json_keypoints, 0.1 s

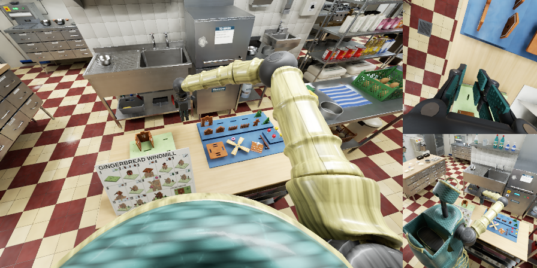R 842 52 1009, 0 0 -100, -98 -19 0, 26. Base. Head -5 50. Camera 127 -7 1674, 64 -5 -77, -8 -100 0
{"arm": {"points": [842.2, 51.3, 1129.3, 865.2, 56.0, 1009.3, 819.7, 47.1, 1009.2]}, "base": [0.0, 0.0, 0.000], "head": [-0.079, 0.874]}

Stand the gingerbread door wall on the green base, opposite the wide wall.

{"arm": {"points": [855.9, 1.8, 1128.2, 878.8, 6.0, 1008.2, 833.2, -2.3, 1008.1]}}
